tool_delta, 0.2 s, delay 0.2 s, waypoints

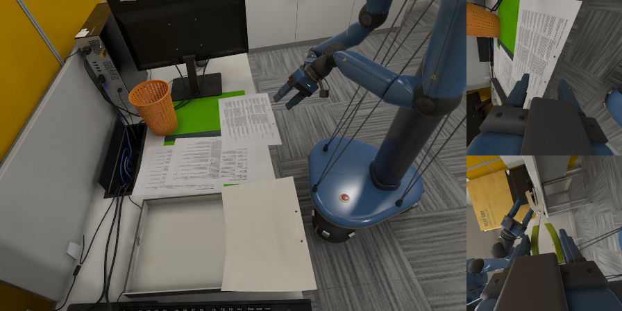R 234 701 964, -38 1 -93, 5 100 -1, 60. L 113 628 764, -72 69 -9, 67 72 18, 60. Base. Camera 1436, -9 76 64, 99 11 0

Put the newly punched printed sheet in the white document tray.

R500500502500500500499 L499515516518504512500 B500500500
